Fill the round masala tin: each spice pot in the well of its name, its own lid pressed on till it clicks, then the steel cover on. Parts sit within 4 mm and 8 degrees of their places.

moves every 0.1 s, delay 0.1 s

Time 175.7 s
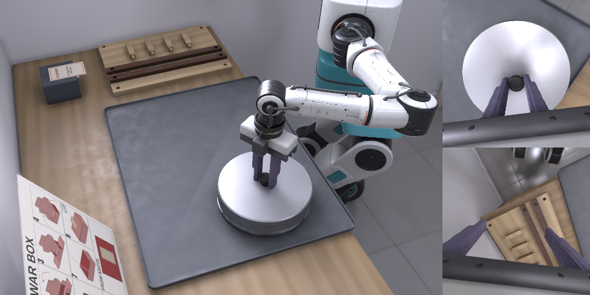C544 R488687634500600500474500403128e553633670 L520730452500600500579500438033e595667445

L501506500
L500503500
hold
hold
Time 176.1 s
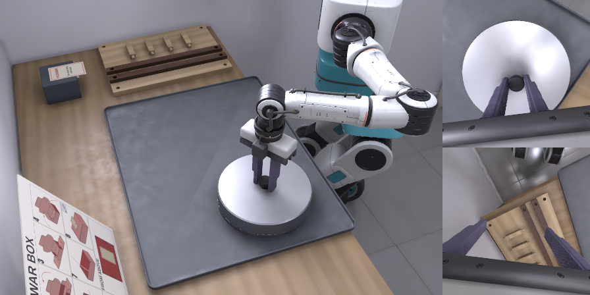C544 R489687634500600500474500403128e553633670 L520732452500600500579500438033e595667445

L500503500500500500532
hold
hold
hold
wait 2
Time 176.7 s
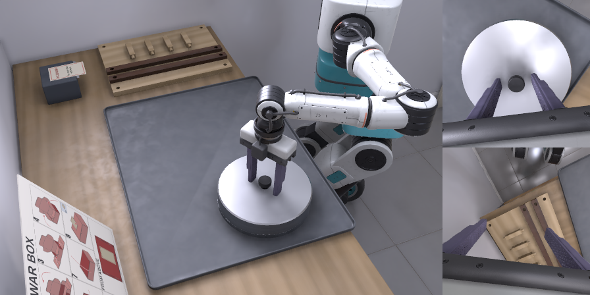C544 R488688634500600500474500403128e553633670 L520733452500600500578500438065e595667445

L500495500500499500540
L500487500500499500540
L501476501500500500540
L503467504500501500523e499501500
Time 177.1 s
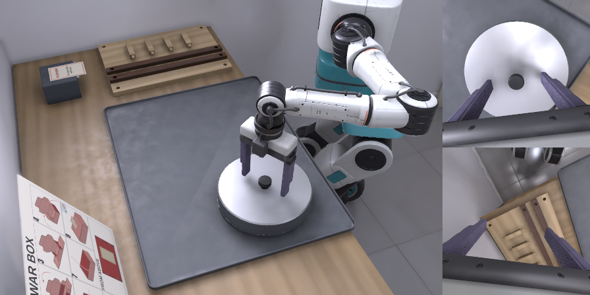C544 R488687634500600500474500403128e553633670 L520727452500600500579500439105e595667445

L505462506e499497500
L507460507e501484502
L507461509e504472505
L508463509e504471507
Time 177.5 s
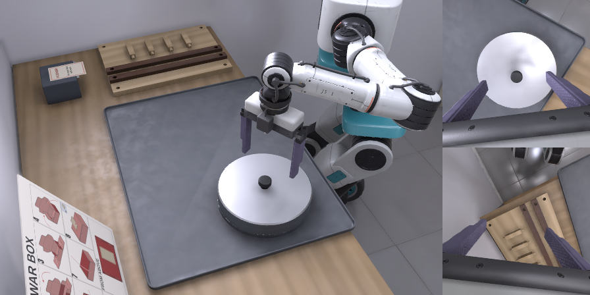C544 R489687634500600500474500403128e553633670 L523709455500600500579500438128e595660446

L506470508e504476507
L505482506e504483506
L503493504
L501498501
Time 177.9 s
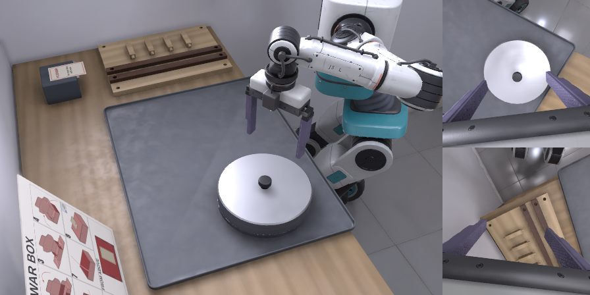C544 R489687634500600500474500403128e553633670 L525700458500600500579500438128e597653448

hold
hold
hold
hold
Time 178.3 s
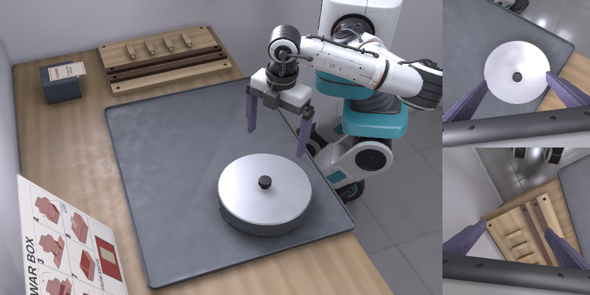C544 R488687634500600500474500403128e553633670 L525700458500600500579500438128e597653448

hold
hold
hold
hold
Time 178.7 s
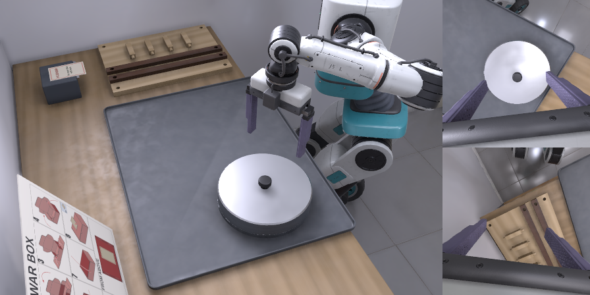C544 R488687634500600500474500403128e553633670 L525700458500600500579500438128e597653448

hold
hold
hold
hold
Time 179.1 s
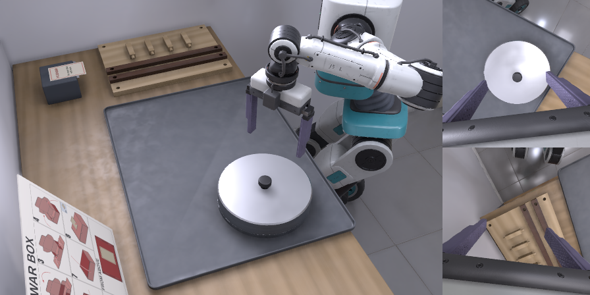C544 R488687634500600500474500403128e553633670 L525700458500600500579500438128e597653448

done
